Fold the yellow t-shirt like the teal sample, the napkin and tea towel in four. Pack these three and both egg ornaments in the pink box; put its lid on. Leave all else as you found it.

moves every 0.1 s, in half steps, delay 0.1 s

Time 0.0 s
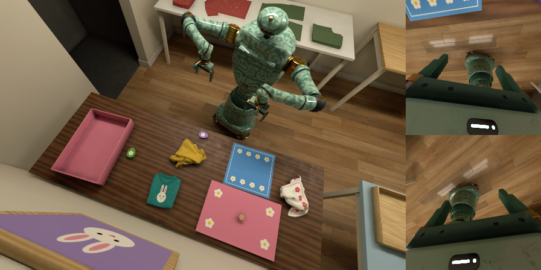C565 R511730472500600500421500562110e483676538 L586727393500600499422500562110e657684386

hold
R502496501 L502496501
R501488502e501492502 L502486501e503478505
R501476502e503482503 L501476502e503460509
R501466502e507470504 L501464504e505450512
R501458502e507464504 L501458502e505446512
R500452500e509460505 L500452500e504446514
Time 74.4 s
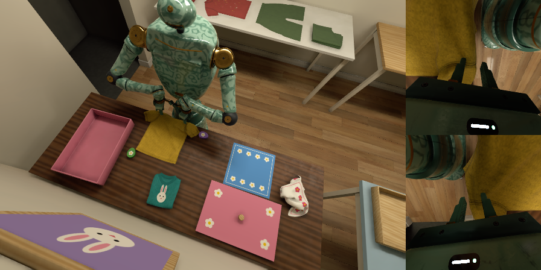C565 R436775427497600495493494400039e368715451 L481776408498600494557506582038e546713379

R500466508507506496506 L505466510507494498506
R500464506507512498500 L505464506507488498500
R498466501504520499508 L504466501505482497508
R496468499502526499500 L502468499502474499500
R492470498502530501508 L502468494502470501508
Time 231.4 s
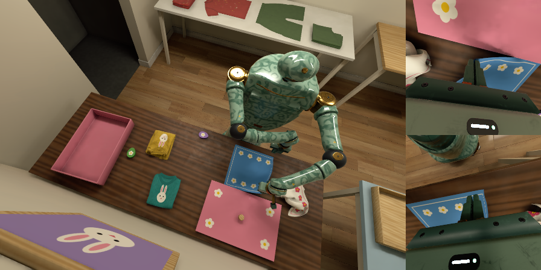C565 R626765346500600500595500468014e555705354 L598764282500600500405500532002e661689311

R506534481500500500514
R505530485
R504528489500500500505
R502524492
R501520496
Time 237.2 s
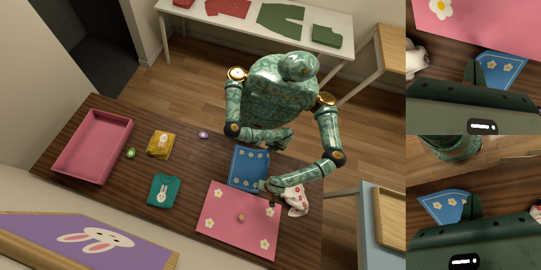C565 R618760348500600500595500468002e545700353 L594760284500600500405500532002e659687311

hold
hold
hold
hold
hold
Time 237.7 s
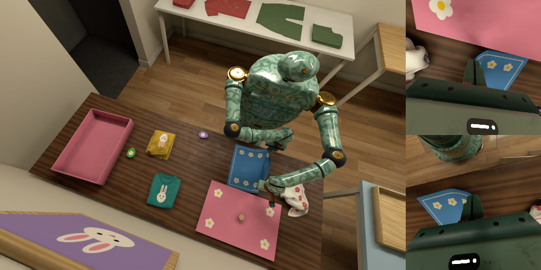C565 R618760348500600500595500468002e546700353 L594760284500600500405500532002e659687311

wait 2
B500493500
B501479501
B501463502
B502453502
B502448502
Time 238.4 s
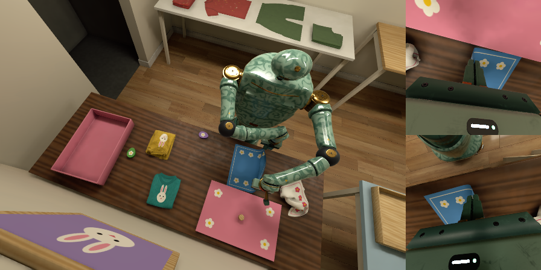C565 R608760352500600500595500468002e538700355 L585760287500600500405500532002e652687314

B502447502
B501454502
B501465501
B501480501
hold
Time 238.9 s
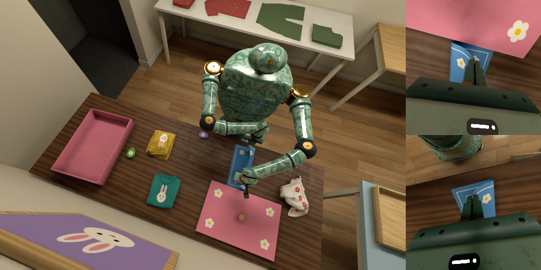C565 R585759359500600500595500469002e515700363 L562760295501600500405501531002e628687321

hold
hold
hold
hold
hold
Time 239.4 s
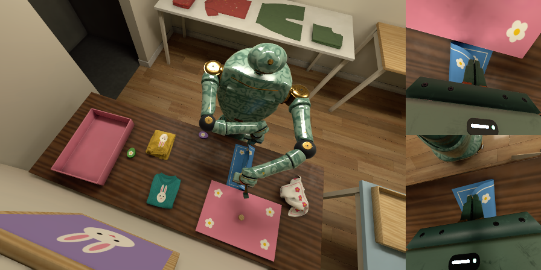C565 R585760359500600500595500469002e513700363 L563760294500600500405500531002e627687322

hold
hold
hold
hold
hold
R497498503497500489500 L498498499492500491500
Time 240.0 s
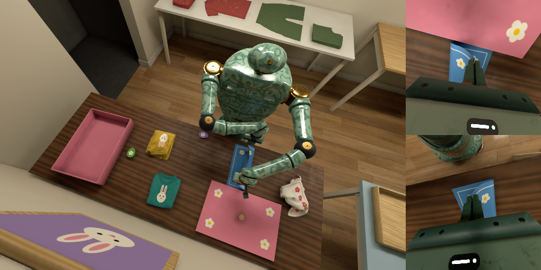C565 R585760359500600500595500469002e513700363 L563760294500600500405500531002e627687322

R494498506492500479500 L494498498484502483500
R491498510491500474500 L490496497482502478500
R493498508491500474500 L490496497480502477500
R495498509491500474500 L493496496480502477500
R493498508492500477500 L495496496481502480500
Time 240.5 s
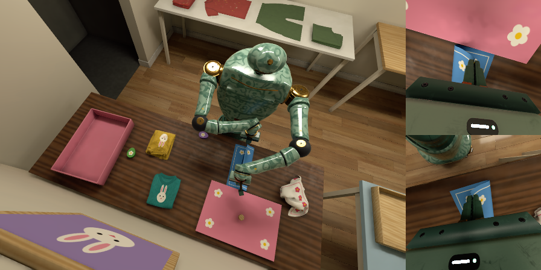C565 R584759360517598494593482469002e502707366 L561759294515598487407518531002e619684323

R494498505496500484500 L494496498489500488500
hold
hold
hold
hold
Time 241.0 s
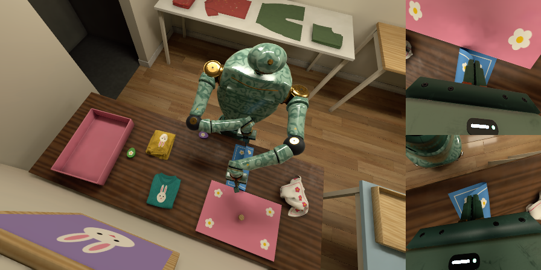C565 R583759361528595491591470470002e495712370 L560759293523595479409529529002e612683325

hold
hold
hold
R499472502 L499470502
R497442503 L498442501
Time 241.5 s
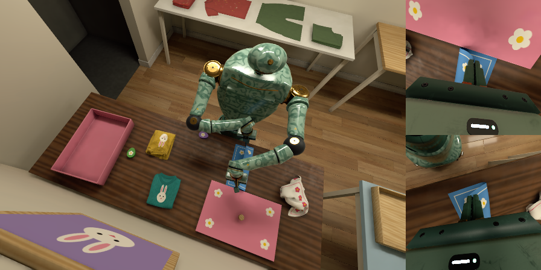C565 R583759361528596491591471470002e495712370 L560759293523595479409529529002e612683325

R497430503 L498430501
R497432503e499452489 L497432503501500498500
R497432503500500500500 L496430501
R497432503 L496432501
R495430503 L497430503
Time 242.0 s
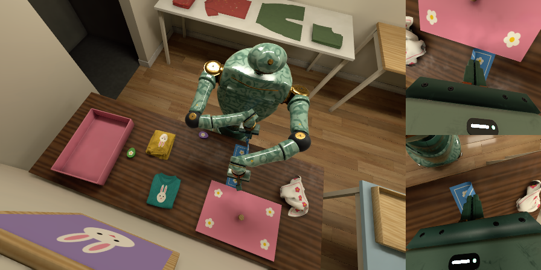C565 R582740362528595490591470470002e495699367 L559740293524595479409529530002e613673326

R497432503 L497432503
R497432503 L498430501
R498436501 L498436501
R498458501 L498458501
hold
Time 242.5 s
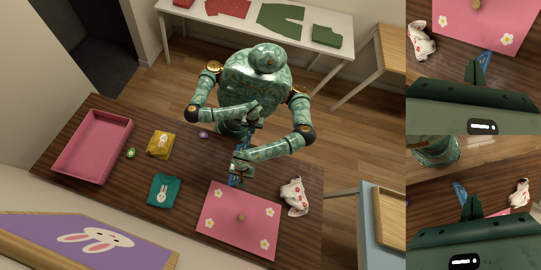C565 R581723362528595490591470470002e494683366 L558723294524595479409529530002e613663328

hold
hold
hold
hold
hold
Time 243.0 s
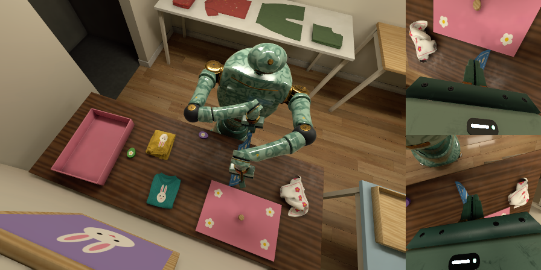C565 R581723362528596490591470470002e494682366 L558722294524595479409530530002e613662329

hold
hold
R516516496497500495500 L516516496495502496500
R532532491497500491500e512552493 L532532491492502491500
R540540487495502488500 L537540488491502489500
R537538488496502486500 L535538490491502489500
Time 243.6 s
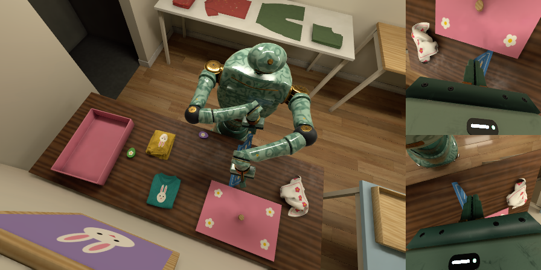C565 R584726361531594489590467471002e496687366 L561726293527593476410533529002e615663328

R532536491496500486500 L534534492491502489500
R532536491496500486500 L531534493491502489500
R530534490495500488500 L530534492491502489500
R528534492495500488500 L528534492491502489500
R527532494496500486500 L528532492491502489500
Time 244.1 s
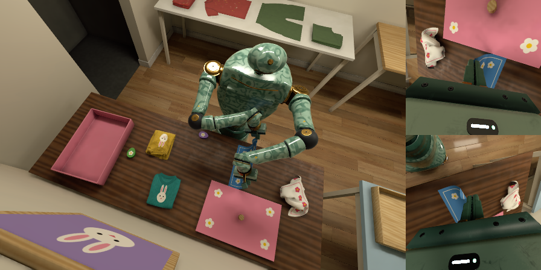C565 R593736358542590486585456471002e499702366 L570736290535588468415544528002e617667326

R525532493494502486500 L527532494493502488500
R525530493494502486500 L527530494493502488500
R525530493496500486500e507558519 L525528493493502488500
R523530492495500488500e506556523 L523528494493502488500
R521528494493500488500 L521528494491502487500
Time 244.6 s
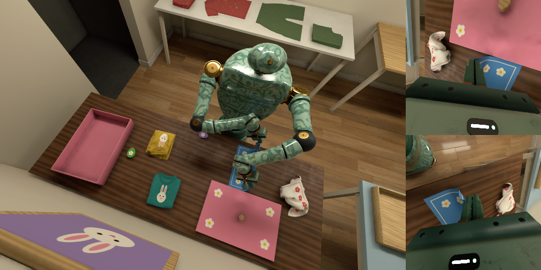C565 R600745355553583482579444473002e501716370 L577745288544581462421555526002e617671325

R516524496494500486500 L516524496491504489500
R509524499496500486500 L511522499491504487500
R502522501495500484500 L502520501492502485500
R497520503495500484500 L498520501492502485500
R490518505495500484500 L490518505492504485500e469532505
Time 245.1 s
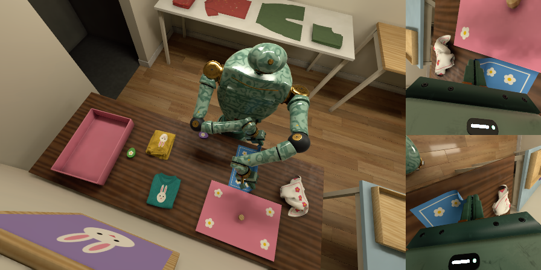C565 R603752354563575478571434476002e499728377 L581751286553572455429566523002e613675326

R486516506495500484500 L486516506492504485500e473536506
R481516507493500483500 L481514507490504484500e468540509
R479512508494500486500 L479512508491504487500e465538510
R486506506497500491500 L485506508494502492500e479524508
L495500503
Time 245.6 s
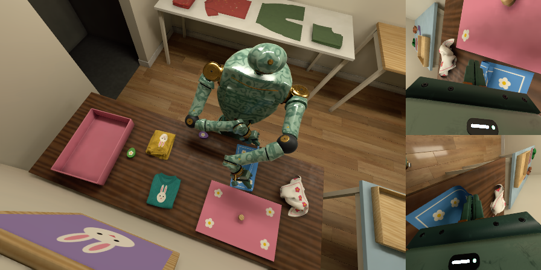C565 R599756355573564474560423480002e491738388 L577756288560561448439577520000e604685328

R502500501
hold
R499500502
hold
L499500502500500500506
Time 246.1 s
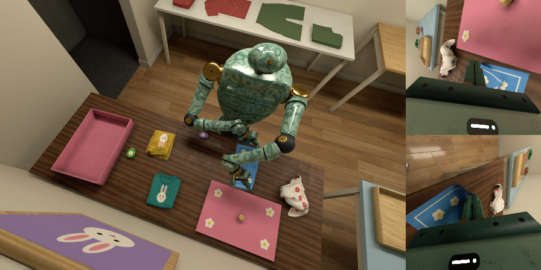C565 R599756356574562474559422480002e490738390 L576756288561559447440578519000e603686328

R498502501501500509500 L498506506506498508500
R493506502505500518500 L495514511513496519506
R493508502508498523500 L494516513517494526500
R493510504508498523500 L493518515519492527503
R491508503507498525500 L491518514519492527500
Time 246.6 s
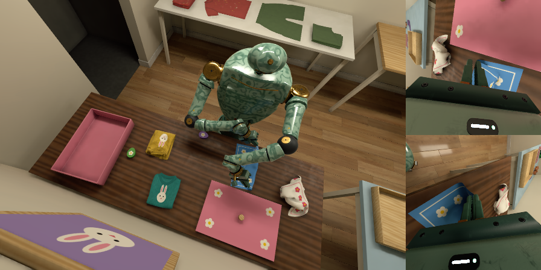C565 R598757356567570477567429478002e492734385 L575759290555570454431569523007e607686327

R491508503507498525500 L491518514517494526503
R491508503509498526500 L491518514517494526500
R491506503509498526500 L491518514517494526504
R490506505507498525500 L491516514517494526500
R490506505508498523500 L491516516519494527503
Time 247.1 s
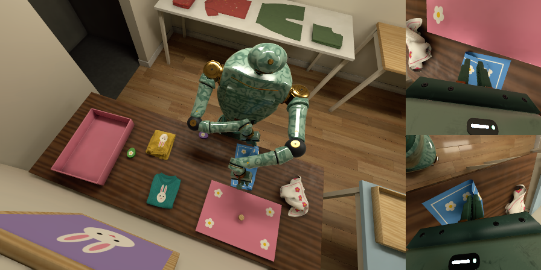C565 R595760357550585483581448475002e497725376 L573764293538587470416546528017e617688324

R491506503508500523500 L489516515519494527500
R490506505507500525500 L490516514517492526503
R490506505507498525500 L490514514517492526500
R490506505508498523500 L491514516519494527503
R489504503508498523500 L489514515519494527500
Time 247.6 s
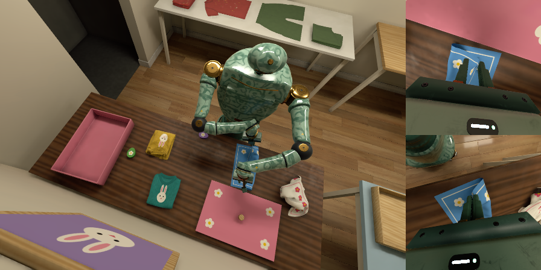C565 R592762358530595490591469473002e504715369 L570768297517598487406520528023e627692322

R489504503507498525500 L489514515517494526500
R493502502505500516500 L493508510512496516500
L499502504504498507500
hold
hold
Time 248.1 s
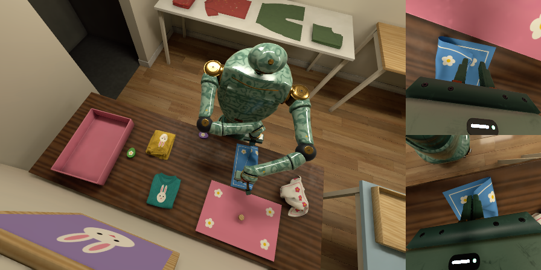C565 R590763358514599495595485473002e510709365 L568771300500600500403500525026e634697322

hold
L501510502500500500497
L501522502500500500494
L502524501
L502518499
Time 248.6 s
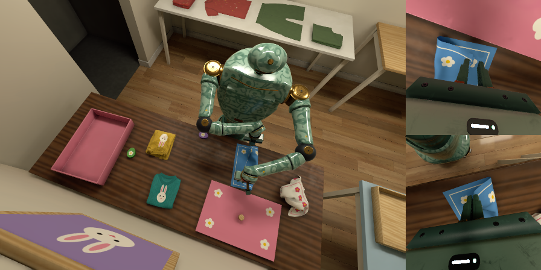C565 R590763358514599495595485473002e510709365 L568773300500600500403500525020e634698322

L502516501
L499514502
L499510502
L500508500
hold
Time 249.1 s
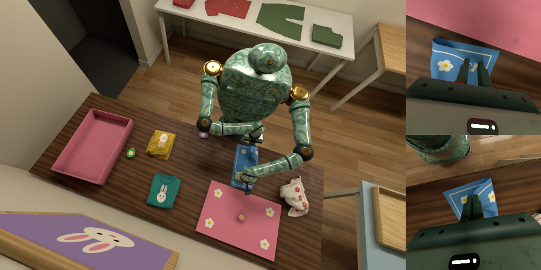C565 R590763358514599495595485473002e510709365 L568778300500600500403500525020e634701323

hold
hold
L501500502500500500495
hold
L500498500
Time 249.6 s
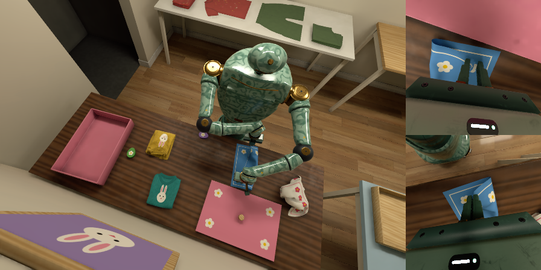C565 R590763358514599495595485473002e510709365 L568778300500600500403500525016e634701323

L500498500
L500498500500500500495
hold
hold
L499500502500500500497
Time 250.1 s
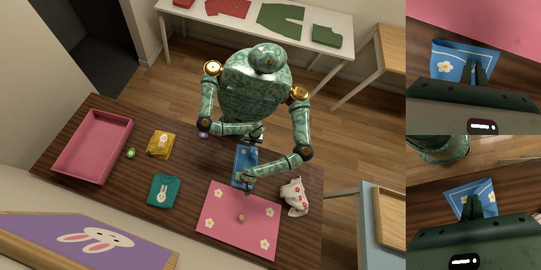C565 R590763358514599495595485473002e510709365 L568778300500600500403500525009e634701323

hold
L499498502500500500504
L500498500500500500495
hold
hold
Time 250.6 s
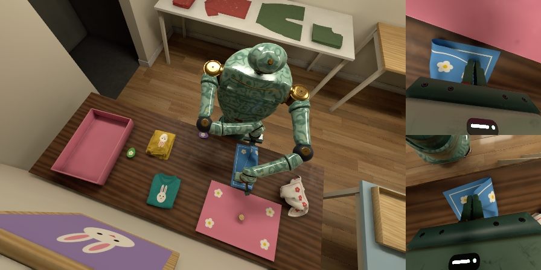C565 R590763358514599495595485473002e510709365 L568778300500600500403500525004e634701323

hold
hold
hold
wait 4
R497508503501498509500 L502488501
R493516504504494516500 L502478499
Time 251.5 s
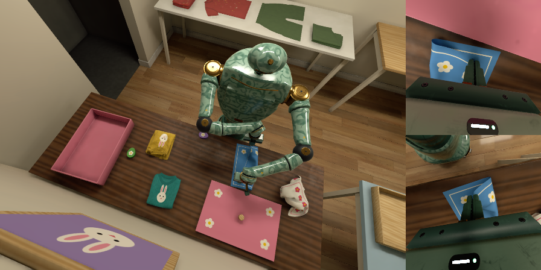C565 R590763358514599495595485473002e510709365 L568778300500600500403500525001e634701323

R492518506505494516500 L503476497500498500500
R490518505505494516500 L504480495
R492516506505496512500 L504484493500498500500
R492516506502498507500 L505488489
R494516506 L505492483
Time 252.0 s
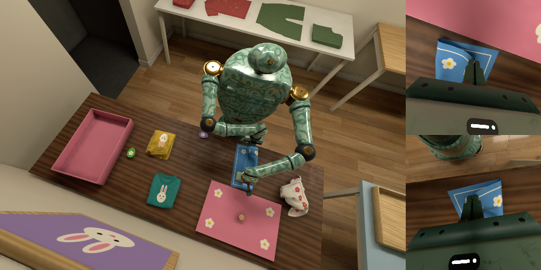C565 R588768359501600500597499477002e515707364 L569773298500600500403500524001e635699322

R492516506 L505492478
R493516504e494518506 L504494480
R494516505 L502498486
R497516503 L500502494
R497516503 L499506496
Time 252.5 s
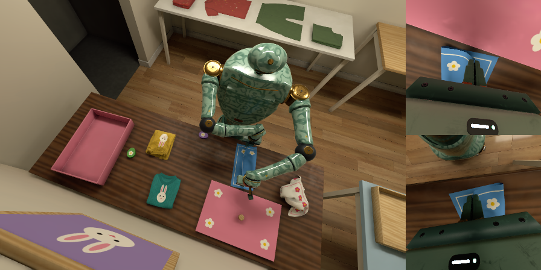C565 R586772361500600500597500477002e514710366 L570772294500600500403500524001e634698322

R498516501 L499512498
R498516501 L498516499
R498514501 L498520501
R498514501 L496520501
L498514501
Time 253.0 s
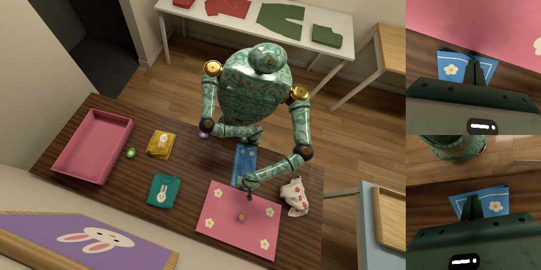C565 R585776361500600500597500477002e513713367 L570776293500600500403500524001e633701323

R499502502 L499504502
hold
hold
R500500500500500500507 L500498500500500500510
L500498500500500500507
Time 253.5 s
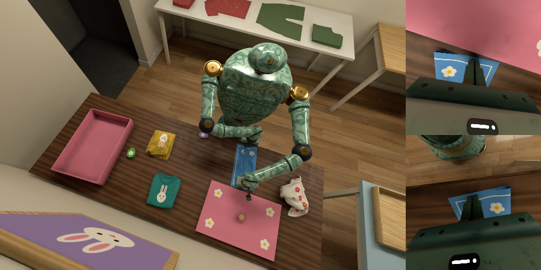C565 R585778361500600500597500477002e513714367 L570778293500600500403500524001e632702323

L499498502
R501498502
R501498502500500500506 L501498502500500500507
R500498500
R500498500
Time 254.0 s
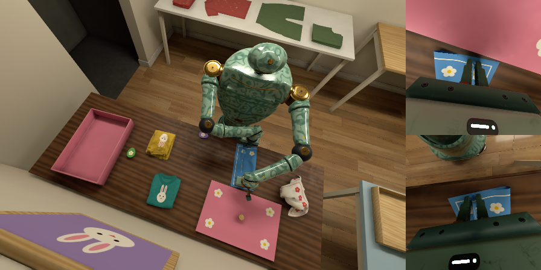C565 R585778361500600500597500477014e513714367 L569777293500600500403500524014e632702323

hold
R499496502 L500496500
R504488501 L504486501
R509480499 L511480499
R523488492 L524488497
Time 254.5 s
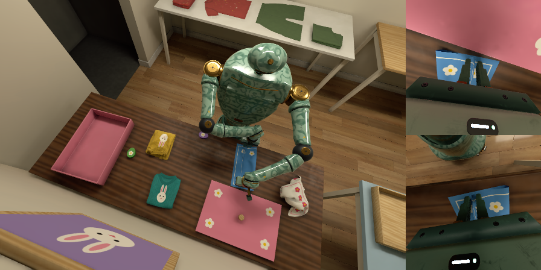C565 R586776361500600500597500477014e513713367 L570776293500600500403500524014e633701323

R531500488 L533500495
R523510492 L524510497
R509514499 L509514499
R502516501 L500516500
R500514500500500500509 L499514502501500498508
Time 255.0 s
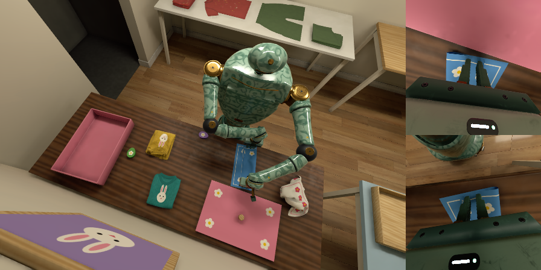C565 R590777359500600500597500477014e519714366 L575777292500600500403500524014e638701323

R498508501 L497508503
R493502504500500500509 L493502504500500500509
R489500503 L491498503
R489500503500500500509 L489498503498500499509
R491500503 L489498501
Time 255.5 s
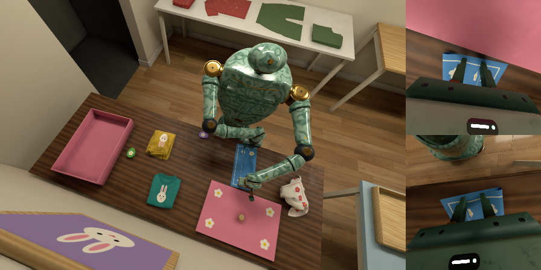C565 R589779359500600500597500477040e518715367 L574779293500600500403500524040e636702323

R491498503500500500508 L491498501500500500508
R491498503 L491498503
R491500503499500502509 L490500505500500500509
R489500503 L491500503
R489498501500500500508 L491498501500500500509
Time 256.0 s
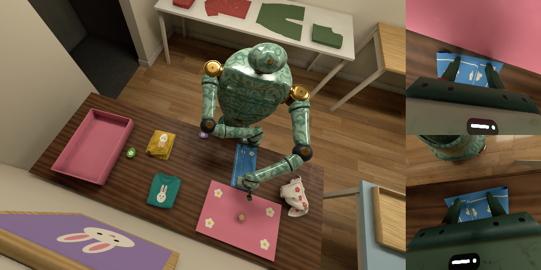C565 R587779360500600500597500477057e515715367 L571779293500600500403500524057e633702323

R489498501 L489498503
R491500503500500500509 L489498503499500502508
R491500503 L491500503
R491498503500500500509 L491500503500500500509
R491498503 L491498503
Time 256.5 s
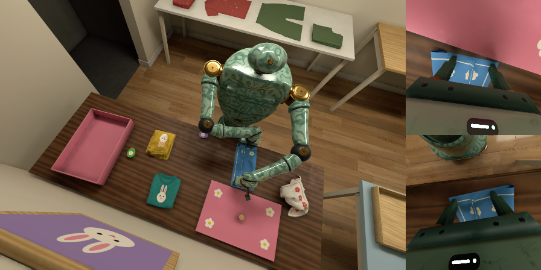C565 R584779361500600500597500477083e513715367 L568779294500600500403500524083e632703323

R491500503500500500508 L491498503500500500509
R491500503 L491498503
R491500501 L491500503
hold
R498498501
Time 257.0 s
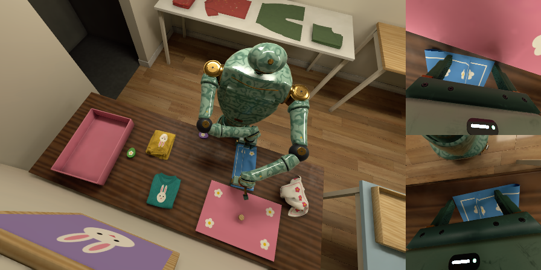C565 R581779361500600500597500477091e510714367 L566779294500600500403500524092e629703324

R499498502 L500498500
hold
hold
hold
R500488500 L500486500500500500497
R502476501500500500475 L502476501500500500474
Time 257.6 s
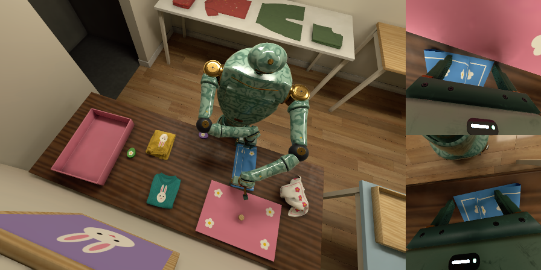C565 R581779361500600501597500477091e510714367 L566779294500600500403500524091e629703324

R506480500 L506480500
R511492499500500500460 L511494499500500500477
R511500499500500500477 L513500498
R511500499500500500473e510508501 L514500496500500500477
R513500500 L514498496
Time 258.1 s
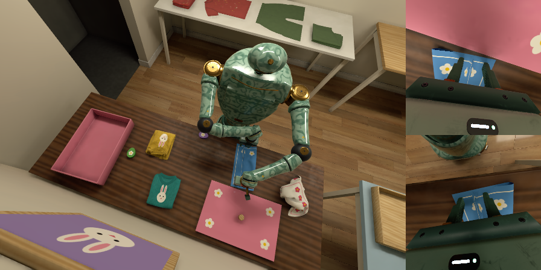C565 R583776361500600500597500477029e511712366 L568776294500600500403500524029e631701323

R513500500 L513500498
R509504499 L508504500
R502508499 L502508501
R499510502 L500510500
R499510502 L500510500
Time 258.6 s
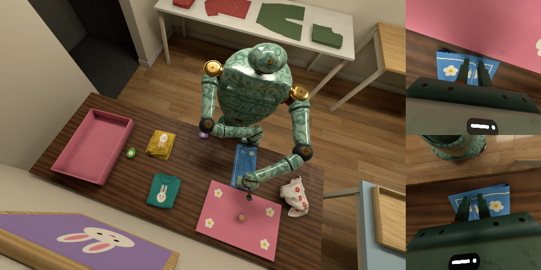C565 R585777360500600501597500477020e513714367 L570777293500600500403500524020e633701323

R499510502 L500510500
R499510502500500500506 L499510502500500500506
R498506501 L497506503
R496502501498500499508 L495502503500500500506
R493500502 L493500502
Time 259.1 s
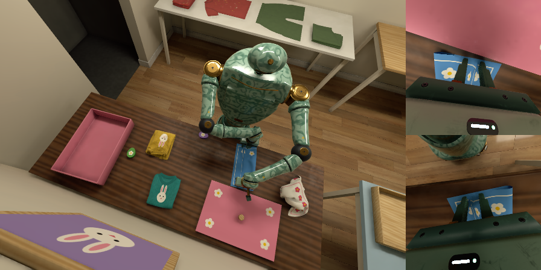C565 R585779360500600500597500477032e513715367 L570779293500600500403500524032e632703323

R493500502500500500506 L493500504500500500506
R493500502 L493500504
R493500502500500500506 L493500502500500500507
R493500502 L493500502
R493500502500500500506 L493500502500500500506
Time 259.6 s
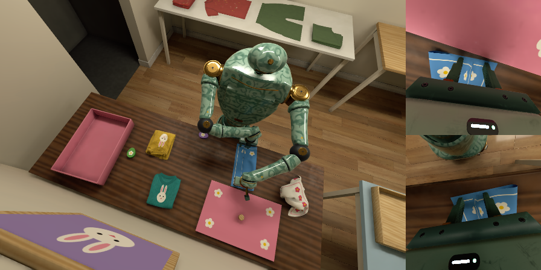C565 R583779361500600500597500477044e511715368 L568779294500600500403500524045e630703324

R493500502 L493500502
R493500502500500500506 L493500502500500500506
R493500502 L493500502
R493500502499500502506 L493500502500500500506
R493500502 L493500504
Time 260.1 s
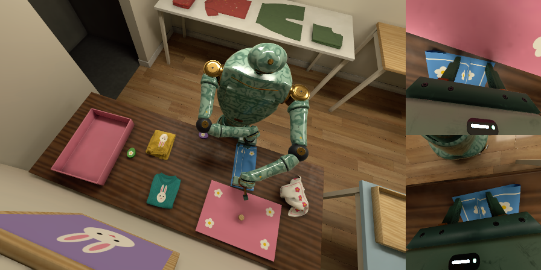C565 R581779361500600500597499477056e509715368 L566779294500600500403500524057e629703324

R493500502500500500506 L493500504499500502507
R493500502 L493500502
R493500502 L493500502500500500497
hold
hold
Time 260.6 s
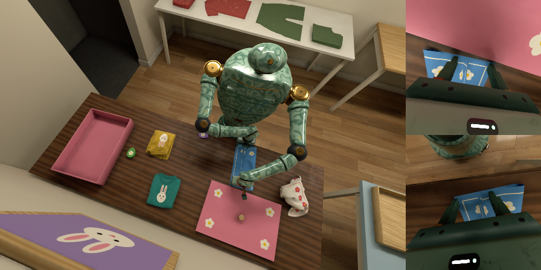C565 R579779361500600500597500477068e508715368 L564779295500600500403500524067e627703324

hold
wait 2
R500486500 L499486502
R500474500500500500490 L499476502500500500490
R504480501500500500483 L504478501500500500484
R506494502502500501477 L506492502500500500467
